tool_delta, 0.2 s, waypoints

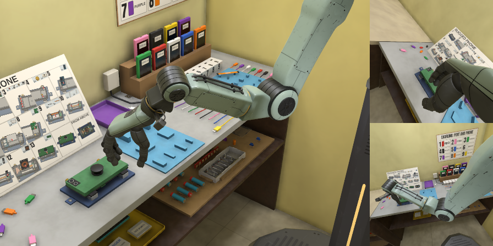R -145 738 1007, 1 100 0, -98 1 19, 50, tips 20 22 149, 27 90 150, 5 91 149, -16 92 146. Camera 874, 1 52 85, 100 -1 0

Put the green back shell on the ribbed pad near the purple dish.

R471535507499500494501t500499500i500501500m500500500r500500500
